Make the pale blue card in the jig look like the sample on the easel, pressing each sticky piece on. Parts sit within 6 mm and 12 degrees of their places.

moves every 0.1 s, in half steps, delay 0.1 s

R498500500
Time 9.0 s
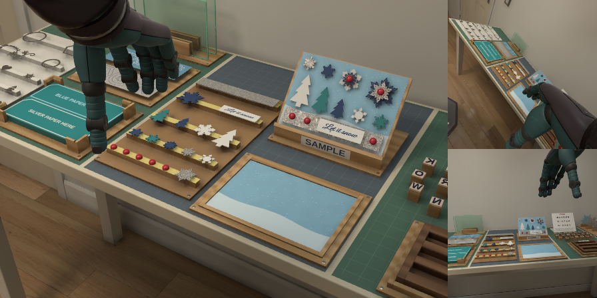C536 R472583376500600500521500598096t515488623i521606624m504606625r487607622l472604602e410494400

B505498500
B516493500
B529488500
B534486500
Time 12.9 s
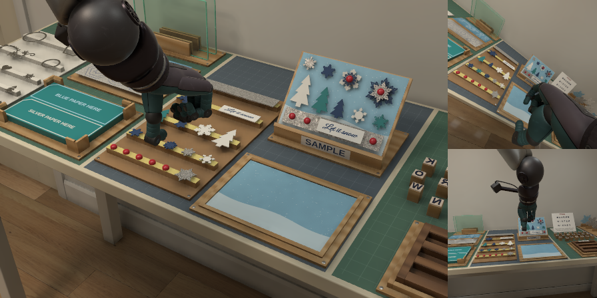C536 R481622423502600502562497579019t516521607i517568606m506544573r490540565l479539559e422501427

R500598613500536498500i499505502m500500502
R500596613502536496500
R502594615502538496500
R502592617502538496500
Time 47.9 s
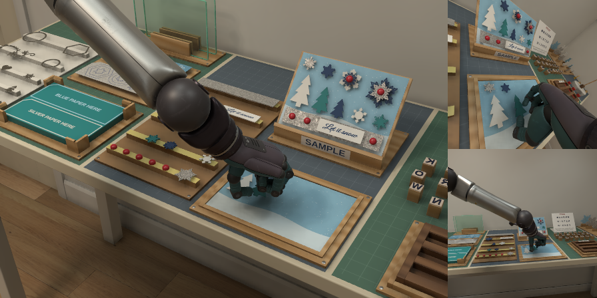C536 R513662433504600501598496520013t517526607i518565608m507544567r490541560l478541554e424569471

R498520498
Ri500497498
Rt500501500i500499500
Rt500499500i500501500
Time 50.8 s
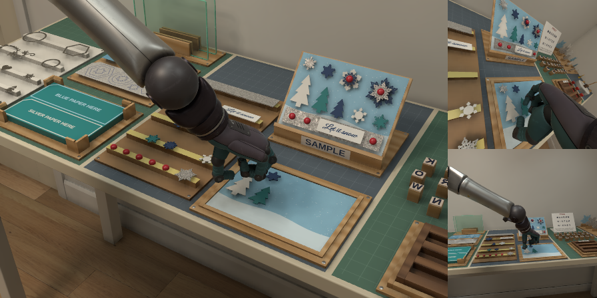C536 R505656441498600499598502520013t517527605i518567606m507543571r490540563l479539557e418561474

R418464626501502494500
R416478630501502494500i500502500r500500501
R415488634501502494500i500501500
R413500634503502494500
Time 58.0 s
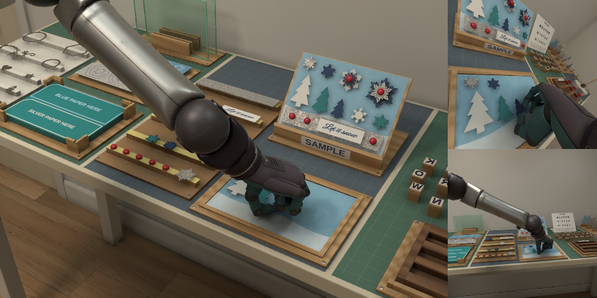C536 R520665427505600501598495521006t517532606i518562608m507544567r490541560l478541553e430576466

Rt500496502i500503501
Rt500494501i500505500
Rt500493502i499507501m500499503r500500502l500499502
Rt500494501i499504500m500499505r500498503l500499504
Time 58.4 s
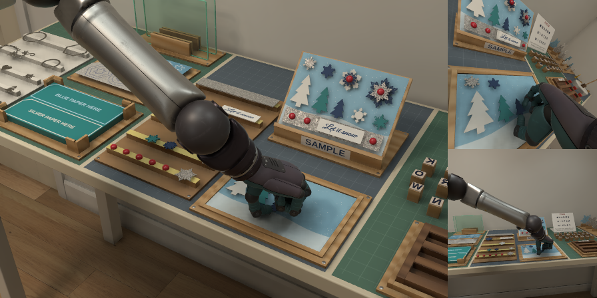C536 R521666427505600501598495521012t517528606i518567608m507544568r490541560l478540554e430577466

Rt500495501i499501500m500500505r500498503
R498500498m500500504r500499503l501499504
R498488498498500502500r500500504
R496476500497500506500t500502500i500497499r500501502
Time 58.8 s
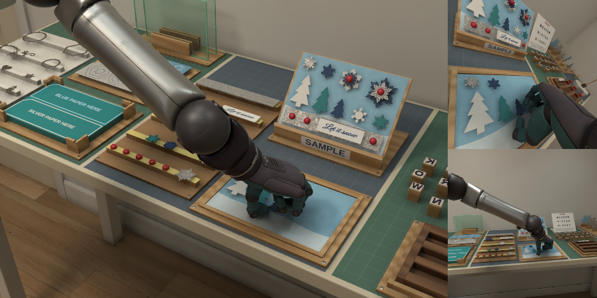C536 R520666427504600501598495521016t517525606i517568608m507544573r490540564l479539559e430576466

R484474502497500512500t500505499i501495498m500500497r500501498l500501498
R471480507497500514500t501506498i501495498r500500497l501500497
R471496509499500512500t500500501i499502500m499500501r500500501l500500501
R477508506499500508500t500498501i499504501l500500502
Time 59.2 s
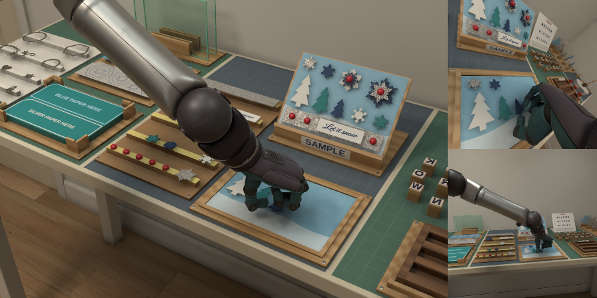C536 R517663428498600500598502521010t517529606i518564606m506543572r491540564l479539558e429572467

R488514503m500500502
R494516499m500500501
R498512500
hold
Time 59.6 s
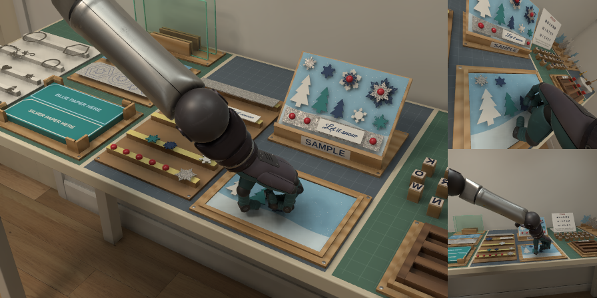C536 R516665428497600500598503521013t517527606i517567607m506543574r490540566l479539559e429572467

hold
Ri500501502
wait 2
R496490498i499502502
R496474502t499494500i498508502
R488454517500496500500t499492501i498512502e480474516
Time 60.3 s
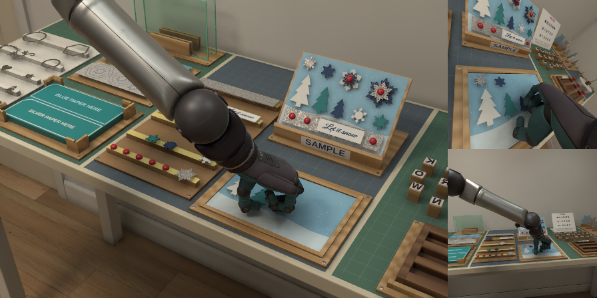C536 R516664428497600500598503521014t517526606i517567607m506543574r490540566l479539559e429572467

R478438540500494498500i499508500
R460436570500488498500t500497500i500502499
R447440601500486496500i500498499
R437450620502482496500
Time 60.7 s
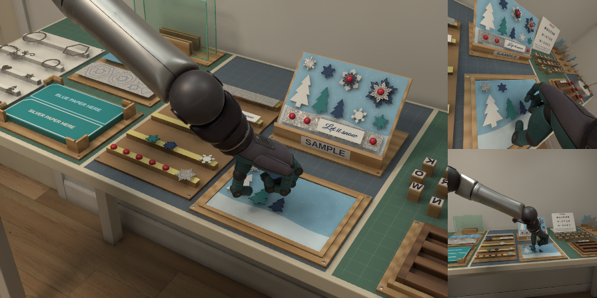C536 R514657433497600500597503524026t516519607i516577608m506543574r490540566l479539559e425568470

R432462632503482494500
R429476635502482496500e397476543
R429488639503482494500
R427500639502482496500
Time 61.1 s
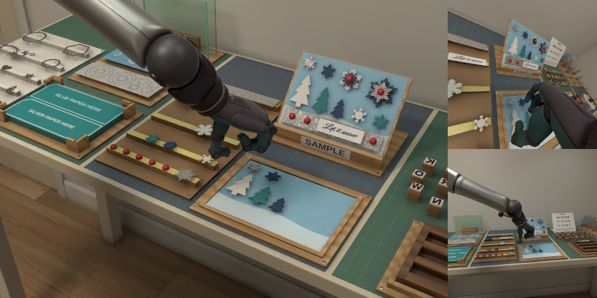C536 R504651455500600500594500533025t516519607i516575608m506543574r490540566l479539559e406561479

R429508637503482494500
R435516622502484496500
R447522601500486496500
R465518567500490498500
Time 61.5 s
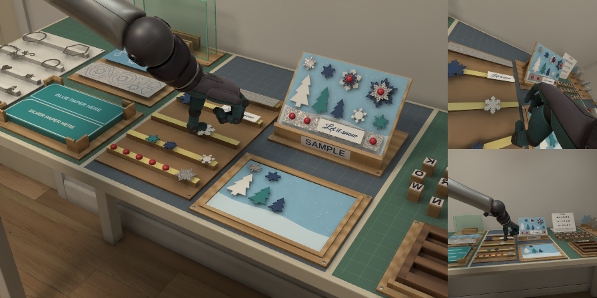C536 R495652473503600501591497541025t516519607i516575608m506543574r490540566l479539559e396560482

R480512538
R490506515
hold
hold
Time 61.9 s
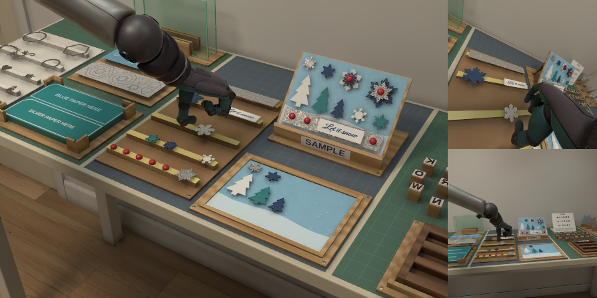C536 R490654482503600501589496545025t516519607i516575608m506543574r490540566l479539559e390561484

hold
R498524504
R495546510
R495556510
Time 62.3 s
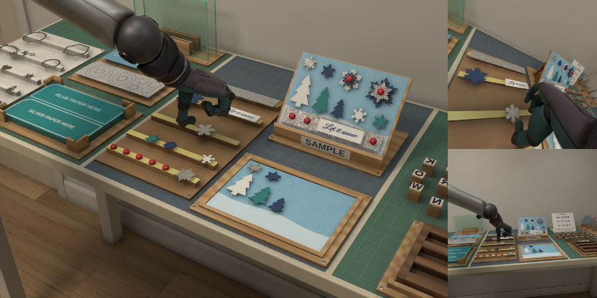C536 R490657482503600502589496545025t516519607i516575608m506543574r490540566l479539559e390563484

R495548506
hold
R498514498
hold
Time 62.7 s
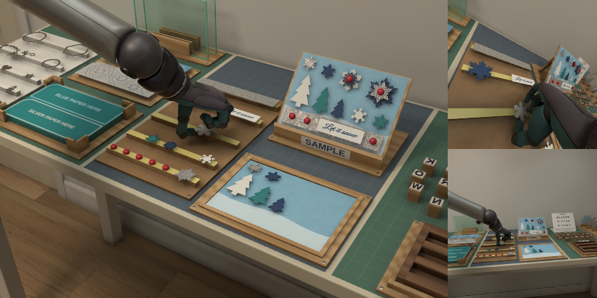C536 R489663483503600501589496545025t516519607i516575608m506543574r490540566l479539559e390567484

Rt501505500i501495500
hold
Rt500504500i500495500
Ri501495500
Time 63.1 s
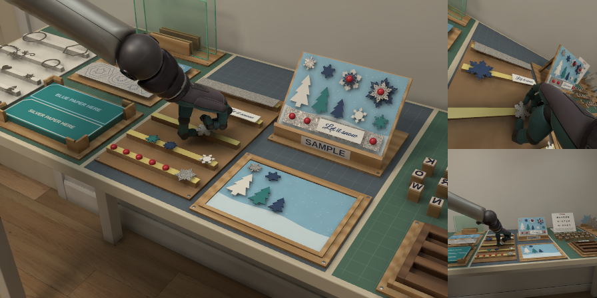C536 R489663483503600502589496545018t517523607i517570608m506543574r490540566l479539559e390568484

Ri501495500
Rt500502500i500500499
Rt501504500
Rt500500499i500498499
Rt500501498i501495499m500500499r500500499l500500499
Rt500502499i501494499m500500497r500500497l500500497
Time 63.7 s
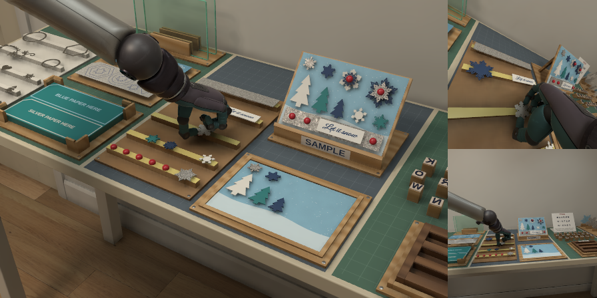C536 R489663483503600502589496545016t517525606i517568607m506543574r490540565l479539559e390568484

hold
R498494498m500500497r500500497l501500497
R500490498m500500497l500501498
R500478498m500500497r499501498
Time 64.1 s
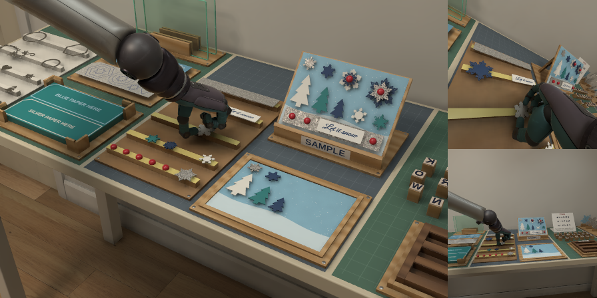C536 R489663483503600501589496545015t517525606i518567608m506543570r491540562l479539556e390568484

R502466496m500500497l500501499
R516456482i500497499r500501498l500501498
R536452462t499501499m500501499
R564456432e562488486
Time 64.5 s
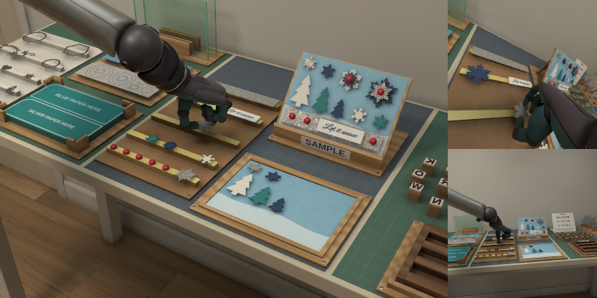C536 R491657481503600501589496545015t517525607i517567608m506544567r490541559l478541554e392564483

R584462412l501499500e587504479
R597474398
R602486390
R604496388
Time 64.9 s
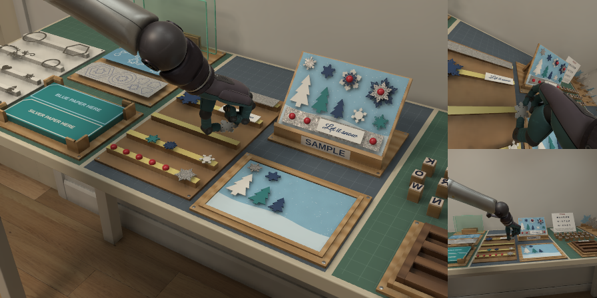C536 R504652468503600501589497545015t517525607i517567608m506544567r490541559l479540554e405564480

R607506387
R606518389
R602530392
R588538407t500502499e596550434
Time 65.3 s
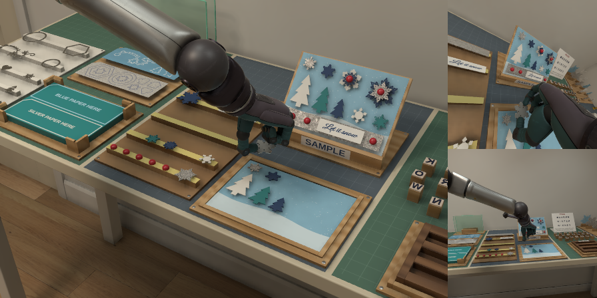C536 R520654452503600502589497545015t517525607i517567608m506544567r490541559l479540554e424568471

R571540423i501496499m500500499l500501500
R544530448r499501499
R523518472
Ri500497499l500500499
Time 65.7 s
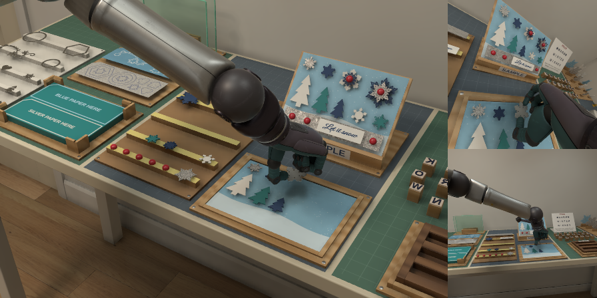C536 R529660442503600502589497545015t517525607i518567608m506544566r490542559l478541553e433574463

Rt499501499
Rl500499500
Rr500500501
Rm500500501l501500501
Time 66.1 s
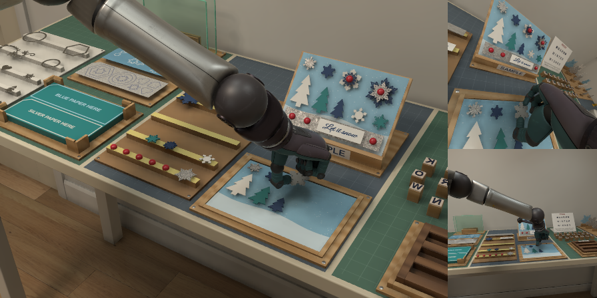C536 R530660441503600502589496545015t517525607i517567608m506544566r490542559l478540553e434575463

hold
R496498500
R496496500
hold
R496496500
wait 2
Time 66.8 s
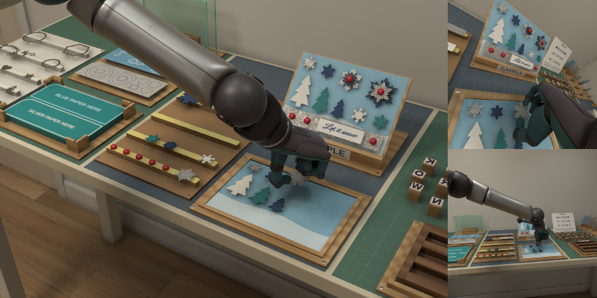C536 R530660442503600502589496545015t517525607i517567608m506544567r490542559l479541554e434574463

R498514500500498500500
R498528500
R498536498
R498532498
hold
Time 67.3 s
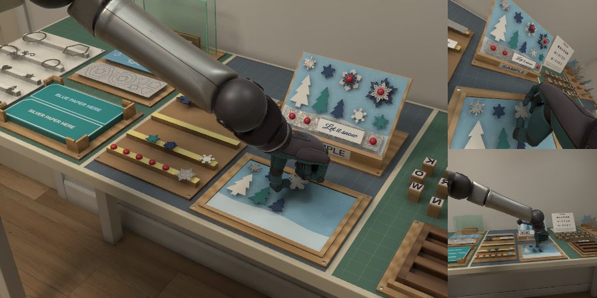C536 R530663442503600501589497545015t517525607i517567608m506544567r490542559l479541554e434576462

R498510498i501498499
Rt500501500i500499500
Rt500499500i500501500
Rt499496500i499503500
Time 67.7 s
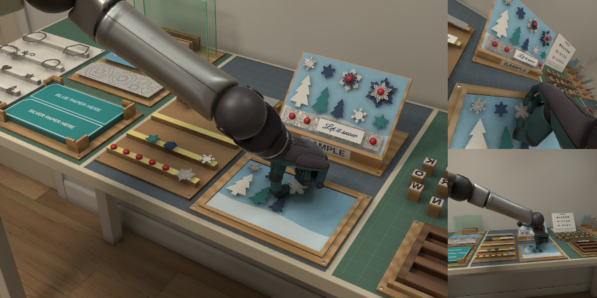C536 R530665442503600502589496545015t517525606i517567608m506544567r490542559l479541554e435577462

Rt499494502i499505500
Rt499495501
hold
Rt500497500i500501500
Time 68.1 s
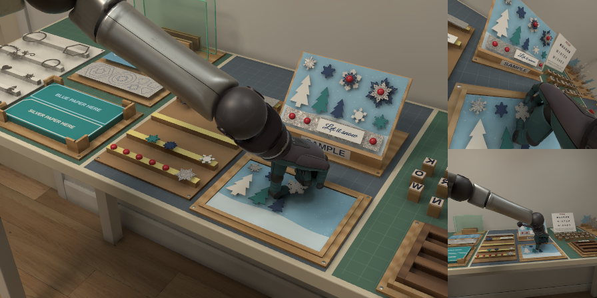C536 R530666442503600501589497546023t516520606i517572608m506544567r490542559l479541554e435577462

R496498498t500497500
R498486498500500502500t500497501
R494474495497500506500
R475472485497500508500i500501500
R456480475495500510500t501502500m500499504r500499503l500500502e489484513
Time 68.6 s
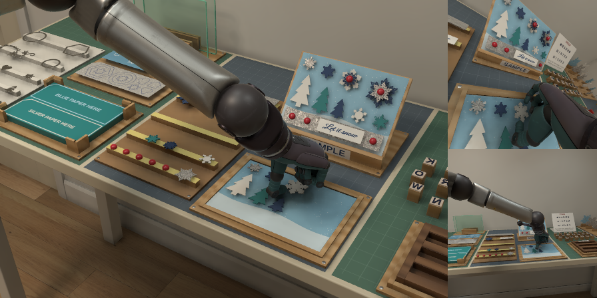C536 R529663441501600501589499546025t516518607i517573608m506544567r490542559l479541554e435575462

R456496477495500510500m500499505r500498503e487494513
R469508485m500500505r500499504e491506507
R485514494m500500503r500499503l500500502
R494518495m500500502r500500502
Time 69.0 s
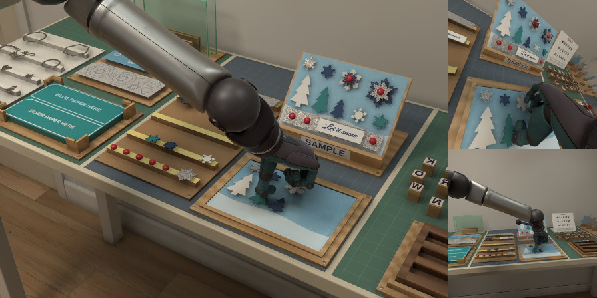C536 R524664439497600498589503546023t516520607i517574608m506544573r490540564l478541556e433575464

R496514498r500500502l500500502
Rm500500501
hold
Rl501499501
hold
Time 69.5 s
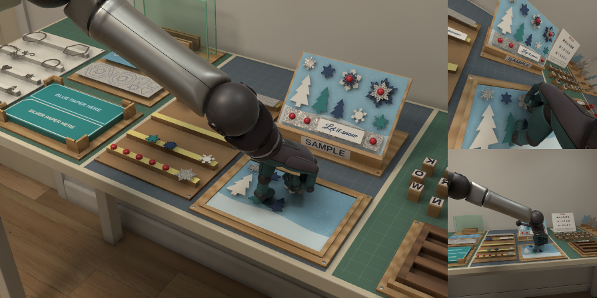C536 R524665439497600499589503545023t517520607i517573606m506543574r490540566l479540559e433576464

hold
R496490498i499501502l500499501
R494474499t500504500i500497502
R485454504500500500500t500503499i500499500m500500499
R470440513502500496500t501506498i501495498m500500497r500500497l501501498
R447434529t501507498i501494498e447456545
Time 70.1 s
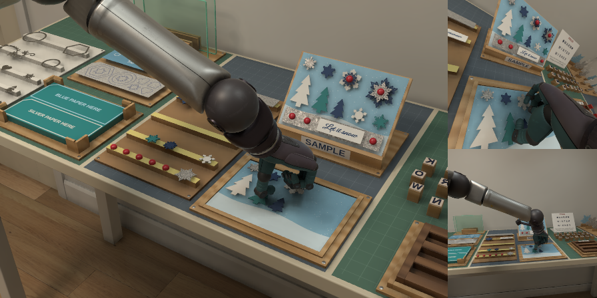C536 R523661439497600499589503545019t517523606i517571607m506543574r490540566l478539560e431572465

R423438542503500494500t500499500i500500501m500500501r500500501l500500501e422456556
R406450554503500494500t500500501i500499500m500500501r500500501l500500501e403464562
R395466559505500492500t500497501i500502501m500500502r500500502l500500501
R391484563505500492500
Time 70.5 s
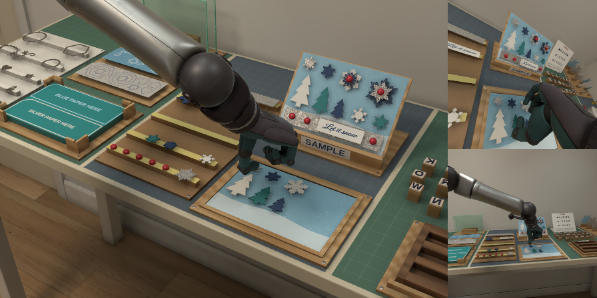C536 R514653444500600500589500545015t517525606i517569607m506543573r490540565l479539559e423567471

R389498561
R402510554503502494500
R417518543
R444516530
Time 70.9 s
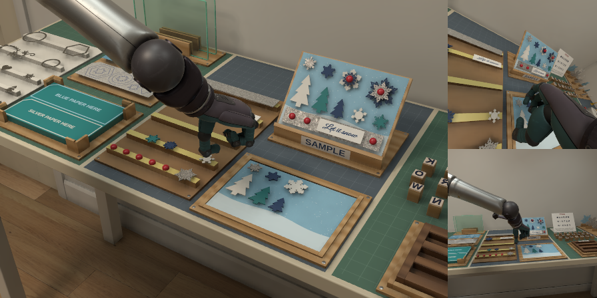C536 R497652455504600502589496545017t517524606i517569607m506543574r490540566l479540559e403564481

R466512517
hold
hold
hold
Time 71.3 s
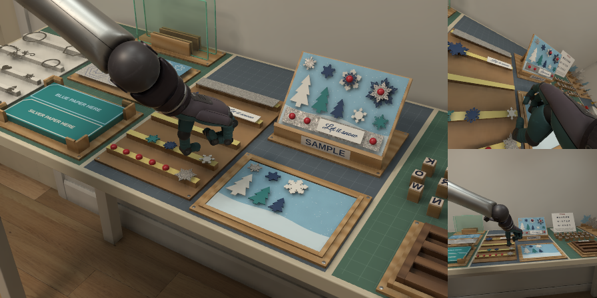C536 R491654458505600502589495544017t517524606i517569607m506543574r490540566l479540559e399564482

hold
hold
hold
R500500498
R502500498
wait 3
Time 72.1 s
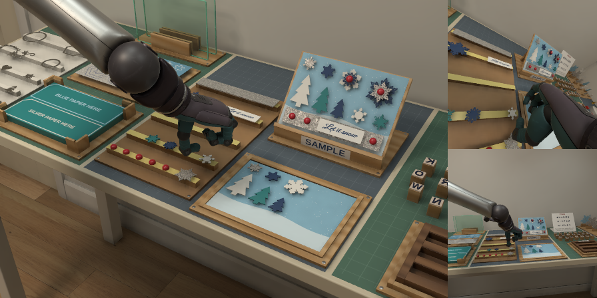C536 R492654458504600502589495544017t517524606i517570607m506543574r490540566l479540559e399565482

hold
R496524504
R495546510502498498500
R493556509
R495548506
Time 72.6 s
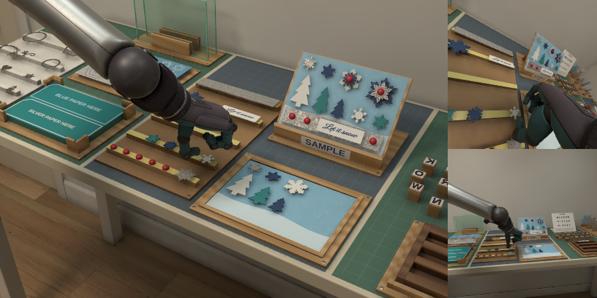C536 R491658459505600502589495545017t517524606i517570607m506543574r490540566l479540559e399566482

R498530500500500500500
hold
hold
Rt500505500i500495500
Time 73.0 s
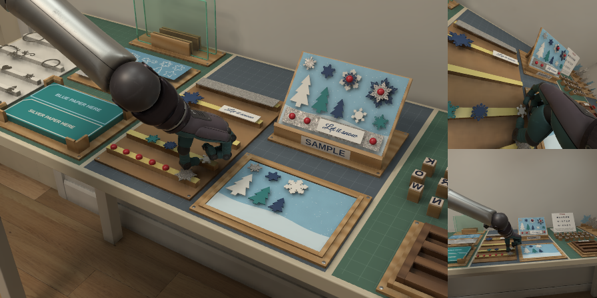C536 R491663459505600503589495545017t517524606i517570607m506543574r490540566l479540559e399571482

hold
Ri500495500
Ri500495500
Rt500501500i500495500
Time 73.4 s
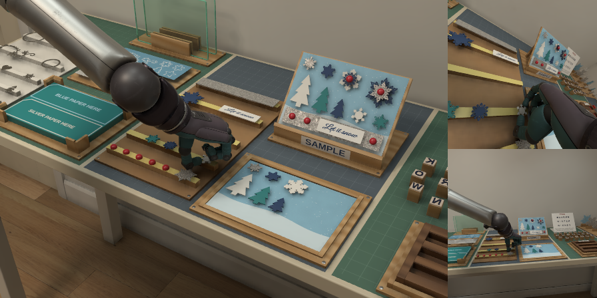C536 R491663459505600503589495545009t517529606i518563608m506543574r490540566l479540559e399571482

Rt500502500i500499500
Rt500499500i500499499
Rt501502499i501496498m500500499r500500499l500500499
Rm500500497r500500497l500500498
R498494500t500503499i501495499m500500497l501500497
R498488498t500503499m500500497r500500497
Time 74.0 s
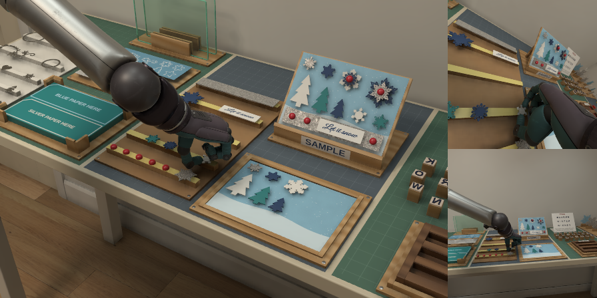C536 R491663459505600503589495545007t518530606i518562607m506543572r490540564l478540558e399571482

R498478498m500500497r500500497l500500498
R502466496t500503499i500495498l500501498
R516458484m500500497r500501498l500501498
R534452467t500502499i501496498m500501498
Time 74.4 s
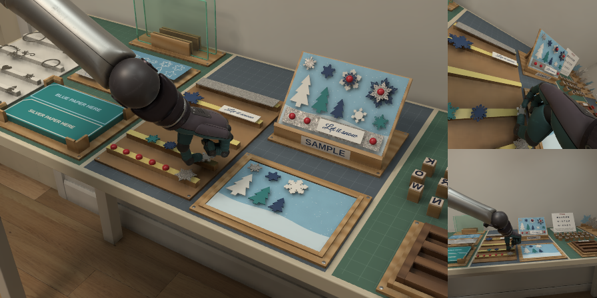C536 R491660459505600503589495545006t518531607i518561608m506543568r490540561l478540555e399568482

R558456444r500501499
R578462428
R594472413
R600484408
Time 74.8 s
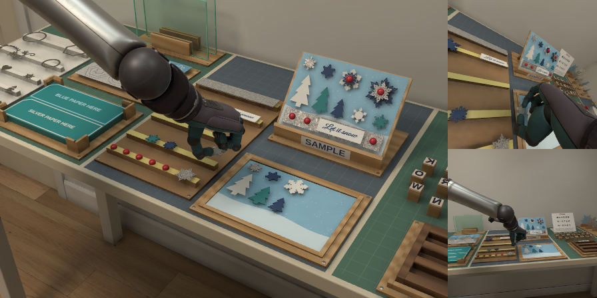C536 R499653452505600503589495545007t518531607i518561608m506544567r490541560l478541554e410566478

R603496404e613526442
R603506404
R600518406
R596530408
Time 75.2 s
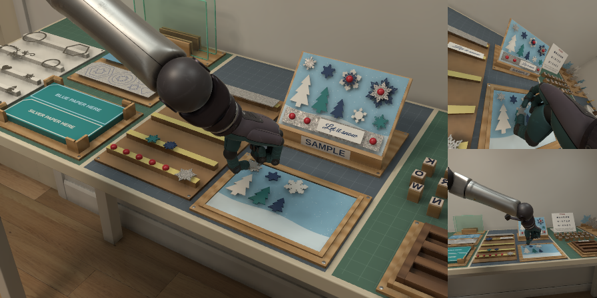C536 R515653438504600503589495545007t518531607i518561608m506544567r490541560l478541554e427569468

R583538420t500503498m500500499r500501499l500500499
R565540435e565544437
R541530458
R521518476
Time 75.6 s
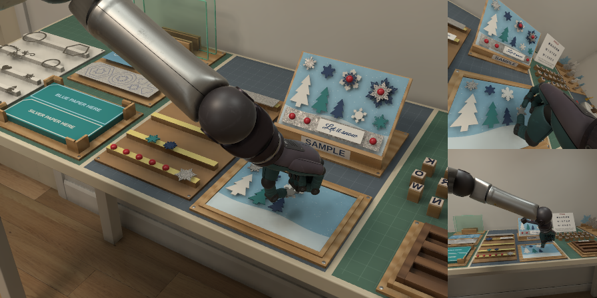C536 R527658427504600503589495545007t518531607i518562608m506544566r490542559l478541553e437574460

hold
Rt500501498i500496498
Rm500500501
Rt500501499l501500501
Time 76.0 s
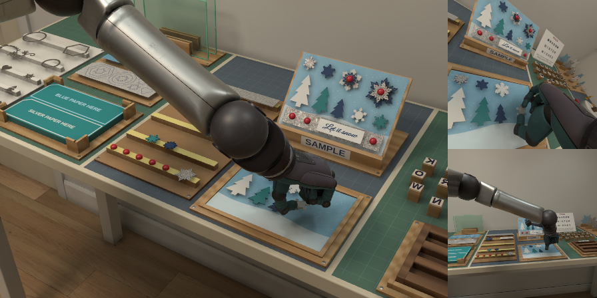C536 R530660424505600503589495545007t518531606i518562608m506544566r490542559l478541553e440577457

R498500498
R498512498
R498526498500498500500
R498534500
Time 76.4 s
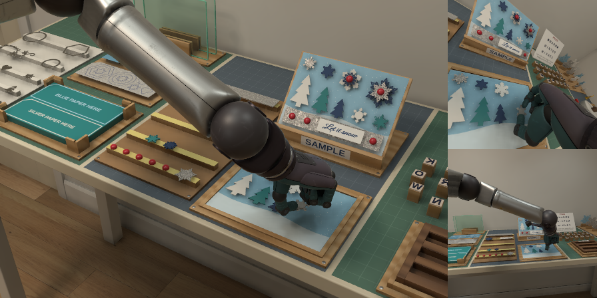C536 R530661424505600503589495545007t518530607i518562608m506544567r490542559l479541554e440577457

R498530498
R498520500
Ri501497499
Rt500501500i500499500
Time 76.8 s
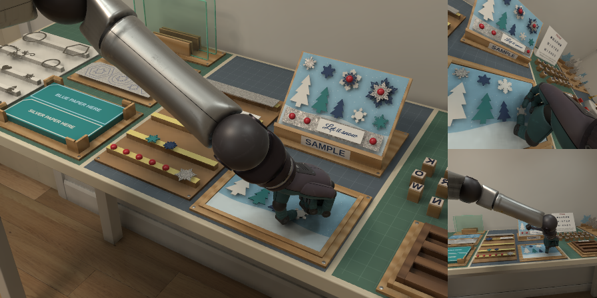C536 R530665424505600503589495546007t518531606i518562608m506544567r490542559l479541554e441579455

Rt500499500i500501500
Rt500496500i500503500
Rt499494500i499505500
Rt499494501i499507500m500499503r500500502l500500502
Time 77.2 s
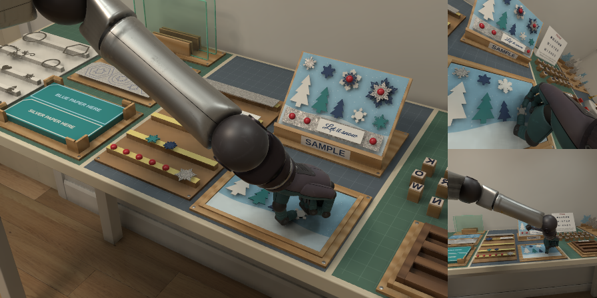C536 R530666424504600503589495546010t518529606i518563608m506544567r490542559l479541554e441580455

R496500498i499504500m500499505r500500503l500500503
Rm500500506r499500503
R496498498r500500502
R498486498498500502500r500500502l500500502
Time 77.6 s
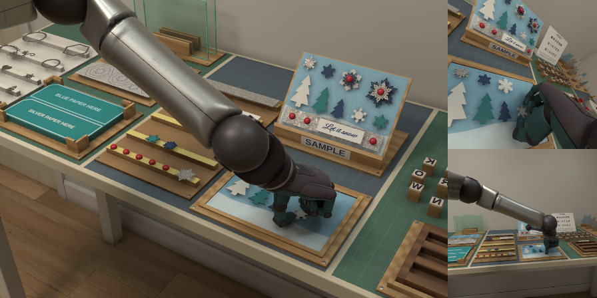C536 R530666424504600503589495546015t517525606i517569608m506543572r490542562l478541557e441580455

R494476495497500506500t500498501i500499500m500500501
R481474488495500510500t500498501m500500501r500500502
R466480480493500513500t500501500r500499501l500499501
R466494480t500502500r500499501
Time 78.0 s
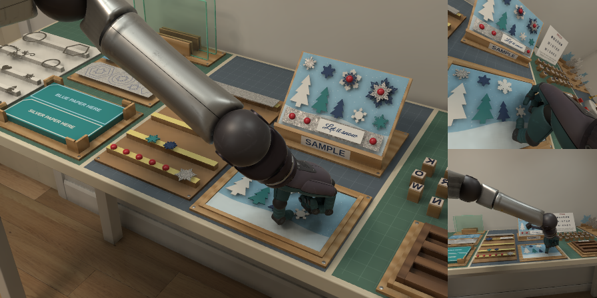C536 R529663423501600501589498546017t517523607i517568608m506544574r490542564l478540558e441577456

R475506487r500499501
R487514493r500499501l501499501
R492518497500500502500e500516498
R496514498
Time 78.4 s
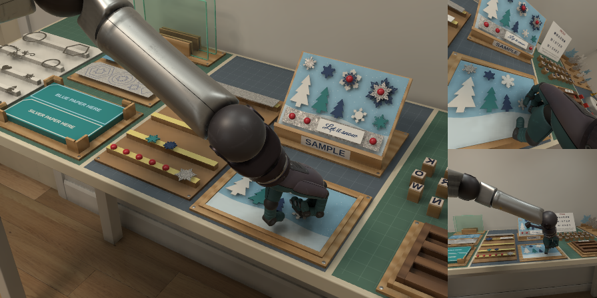C536 R525664422498600499589503546015t517525607i517568608m506544574r490541565l478539559e440577457

hold
Ri500501501
hold
hold
